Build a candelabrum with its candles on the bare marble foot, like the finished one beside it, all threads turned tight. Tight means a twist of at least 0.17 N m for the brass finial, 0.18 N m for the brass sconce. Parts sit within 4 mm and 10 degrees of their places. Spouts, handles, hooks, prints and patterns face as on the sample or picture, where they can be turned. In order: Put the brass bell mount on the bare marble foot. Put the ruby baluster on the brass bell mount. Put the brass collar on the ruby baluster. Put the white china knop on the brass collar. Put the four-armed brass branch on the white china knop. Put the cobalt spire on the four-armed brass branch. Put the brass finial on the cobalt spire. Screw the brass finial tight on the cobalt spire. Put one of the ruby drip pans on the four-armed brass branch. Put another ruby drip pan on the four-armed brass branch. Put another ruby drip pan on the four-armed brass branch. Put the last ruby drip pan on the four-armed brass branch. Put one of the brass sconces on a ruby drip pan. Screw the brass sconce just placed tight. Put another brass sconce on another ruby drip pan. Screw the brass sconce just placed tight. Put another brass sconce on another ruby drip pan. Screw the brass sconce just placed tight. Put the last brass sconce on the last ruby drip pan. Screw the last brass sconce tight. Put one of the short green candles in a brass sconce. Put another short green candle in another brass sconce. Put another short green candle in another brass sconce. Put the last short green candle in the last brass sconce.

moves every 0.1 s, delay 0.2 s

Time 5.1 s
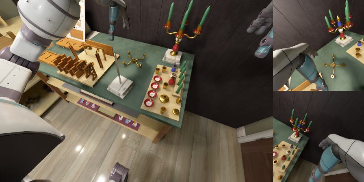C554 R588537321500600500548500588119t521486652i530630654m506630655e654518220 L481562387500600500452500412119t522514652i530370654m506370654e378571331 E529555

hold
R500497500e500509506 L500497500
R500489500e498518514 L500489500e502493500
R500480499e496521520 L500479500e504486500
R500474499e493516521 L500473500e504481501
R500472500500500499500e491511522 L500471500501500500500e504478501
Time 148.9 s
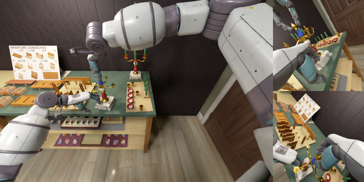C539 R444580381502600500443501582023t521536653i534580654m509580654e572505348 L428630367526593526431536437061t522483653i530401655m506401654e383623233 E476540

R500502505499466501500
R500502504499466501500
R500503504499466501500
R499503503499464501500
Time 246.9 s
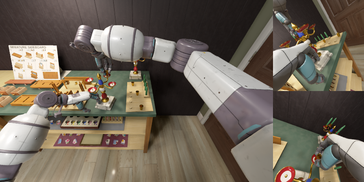C539 R450584401499600500545501589014t521540653i534574654m509575654e554540355 L429629367526593526431536437061t522483653i530401655m506401654e383623233 E476540

R500502503500523499500t503517495e474479495 Lm501510500
hold
hold
hold
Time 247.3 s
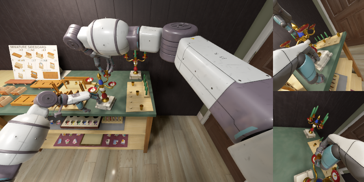C539 R450584401500600501579500561013t521541653i534574654m509575654e539526352 L429629367526593526431536437062t522483653i530401655m506401655e383623233 E476540

R499503502t502515496i499494498m500495498e499497500
R499503502499498500500t501507498i500497499m500498499e501493499 Le500499502
R499503502499489500500t500499500i500501500m500501500e510491500
R499502502499477500500 Lm500511501
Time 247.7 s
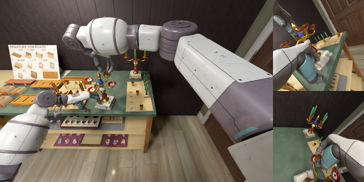C539 R450583400500600501579500561013t521540653i534574654m509575654e538524352 L429628367526593526431537437061t522483653i530401655m506401654e383622233 E476540

R500503502499463500500t500499500m500501500
R500502502499453501500i500501500m500501500e549494503
R500502501499448501500t499499500i500502500m500502500
R500502501500447501500t499497500i500504500m500504500 Lm500510500
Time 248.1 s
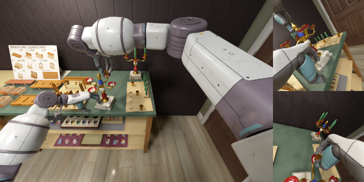C539 R450584401501600500553500585018t521538654i534576655m509576654e545523353 L429629367526593526431536437061t522483653i530401655m506401655e383623233 E476540

R500502501500447501500i500503500m500503500e556506498
R500503502499448502500
R499501502499450502500t501500500
R499503501499452502500e536514496
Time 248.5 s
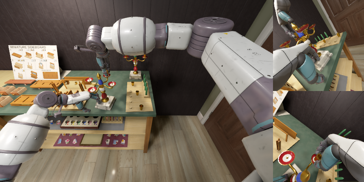C539 R450584401502600500483500599024t521535654i534579655m509580654e565523353 L429629367526593526431536437061t522483653i530401655m506401655e383623233 E476540

R499501502500456502500
R499501503500459502500
R499503502499460501500
R499502503499461501500 Lm501510500
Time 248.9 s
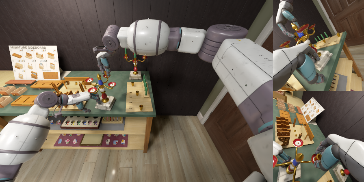C539 R450585401501600500428501570024t521535654i534579655m509580654e579528352 L429630367526593526431536437061t522483653i530401655m505401654e383623233 E476540

R499501503499461501500
R498501503499460501500e483539505
R498501503499458501500e472553505
R499504503499457501500t500503500i500498500m500499500e461551505 Lm501509500
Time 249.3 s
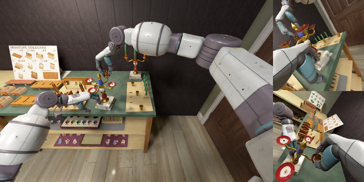C539 R451584401501600500403501523024t521535654i534579655m509580654e580535352 L429630367526593526431536437061t522483653i530401655m506401654e383623233 E476540

R498502504499461501500t500506500i500495500m500496500
R498503502499468500500t500506500
R498502501499481500500t500505500i499500500m500495500
R499502501499494500500t500504498i499497499m500499499
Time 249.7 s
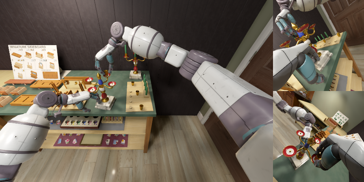C539 R451583401500600500405500468018t522539654i534578655m509578654e567551353 L429629367526593526431536437061t522483653i530401655m506401654e383623233 E476540

R499502502500510499500t501512496i499494498m500497498 Lm500510500
R499502502500522499500t501515495i499492498m500495497
R500501501500534500500t501517495i499492498m500493498e535497497
R499501501500541500500t502519494i498491497m499492497
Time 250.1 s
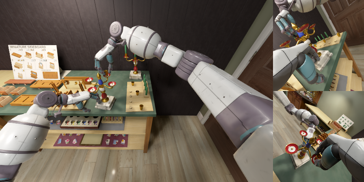C539 R450584401500600500406500466015t521541653i534576654m509576654e563551354 L429629367526593526431536437061t522483653i530401655m506401654e383623233 E476540

R499501501500543501500t503522493i498490497m499491497
R499501501500542501500t503522492i498489496m499490495e524487497
R499501502500541501500m500491496e515491498 Lm500510501
R498501502500541500500t503520493
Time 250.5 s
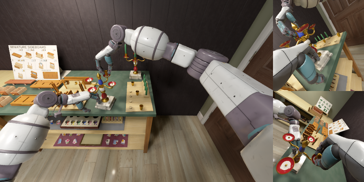C539 R450584401500600499402501521013t521542653i534575655m508576654e576549353 L429629367526593526431536437061t522483653i530401655m506401654e383623233 E476540

R498501502500542500500i498490497m500492497
R498501502500544500500
R498501502500547500500
R498501502500549499500e470491505
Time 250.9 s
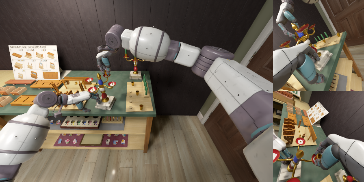C539 R450584401500600499430501571013t521542653i534575654m509575654e579546352 L429629367526593526431536437061t522483653i530401655m506401655e383623233 E476540

R498501503500551499500t503519494
R498501503500552499500t503518494e452492505
R498502503500552499500i498491497m500493497
R498502503499552498500e444488501
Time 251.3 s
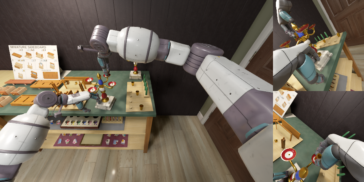C539 R450584400499600499482500598013t521542653i534575655m509575654e569544354 L429629367526593526431536437061t522483653i530401655m506401655e383623233 E476540

R498502503498552498500e444469498
R498502502499546498500e451457495
R499502502499537498500e459463494
R499501503499524498500e471479495 Lm500510500
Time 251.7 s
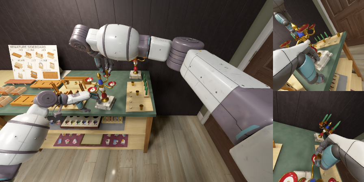C539 R450584400498600500558501581013t521541653i534575654m509575654e549538354 L429629367526593526431536437061t522483653i530401655m506401655e383623233 E476540

R500501503499512499500
hold
Rt502512496i499494498m500496498 Lm501510500
Rt503514496m499495498
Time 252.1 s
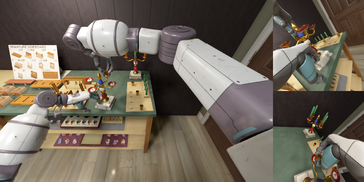C539 R450584401500600500579500561013t521541653i534575654m509575654e538529353 L429629367526593526431537437061t522483653i530401655m505401655e383623233 E476540

R499502502t502511497i499495499m500496499
Rt501504499i500499500m500499500e500493499
R499502502499497500500t500501500i500501500m501500500e500487499
R498502502499488500500t500499500m500501500e510476498
R499502501500476500500i500501500e522473499
R500501501500462500500t500499500i500501500m500502500e537477500 Lm500510500
